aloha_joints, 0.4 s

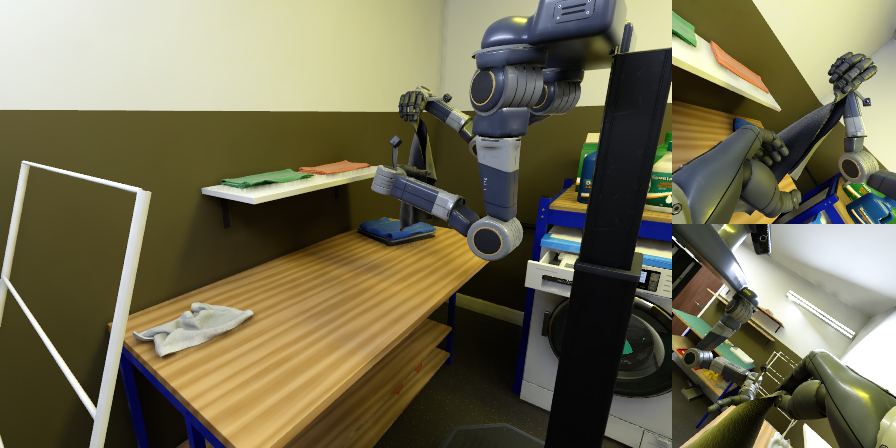R joints 32 65 -35 68 125 -107 -60, 456 -114 1358, -23 63 -74, -25 70 67, 0, tips 14 40 125, 19 53 126, 5 51 125, -13 47 121, -27 49 109. L joints -30 3 28 102 79 -74 13, 390 -40 1196, -36 -93 -10, -93 37 0, 50, tips 15 -15 124, 21 -80 125, 4 -79 125, -13 -80 122, -28 -82 109. Torso joints 789. Base. Camera -153 973 1354, 64 -72 -28, -75 -66 -3
[-0.523, 0.047, 0.486, 1.783, 1.387, -1.297, 0.224, 0.52, 0.015, -0.015, 0.124, 0.021, -0.080, 0.125, 0.004, -0.079, 0.125, -0.013, -0.080, 0.122, -0.028, -0.082, 0.109, 0.551, 1.128, -0.608, 1.182, 2.174, -1.867, -1.052, 0.00, 0.014, 0.040, 0.125, 0.019, 0.053, 0.126, 0.005, 0.051, 0.125, -0.013, 0.047, 0.121, -0.027, 0.049, 0.109, 0.789, 0.000, 0.000, 0.000]

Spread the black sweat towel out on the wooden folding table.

[-0.570, 0.002, 0.440, 1.820, 1.380, -1.204, 0.239, 0.52, 0.015, -0.015, 0.124, 0.021, -0.080, 0.125, 0.004, -0.079, 0.125, -0.013, -0.080, 0.122, -0.028, -0.082, 0.109, 0.551, 1.128, -0.608, 1.182, 2.174, -1.867, -1.052, 0.00, 0.019, 0.072, 0.110, 0.020, 0.033, 0.118, 0.005, 0.043, 0.121, -0.013, 0.047, 0.121, -0.027, 0.048, 0.109, 0.789, 0.000, 0.000, 0.000]
